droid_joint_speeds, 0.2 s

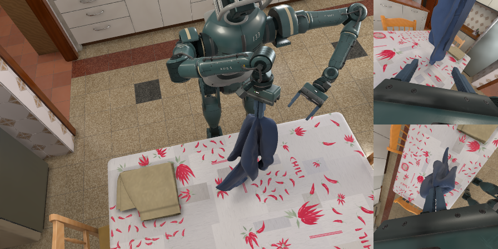R joints 123 15 -87 69 102 -106 -72, 511 -72 565, 27 -5 -96, -77 -61 -18, 4. L joints 69 88 -96 130 163 -14 -85, 391 185 293, 48 -82 -32, -82 -55 17, 84. Torso joints 483. Base. Camera 997 -340 1404, -52 2 -85, 22 97 -11

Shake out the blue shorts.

[-0.04, -0.02, 0.01, -0.02, -0.01, -0.01, -0.51, 1.00, -1.87, -0.30, 1.92, -0.04, -0.70, -0.18, 0.52, 0.26, 0.013, 0.000, 0.000, 0.00]
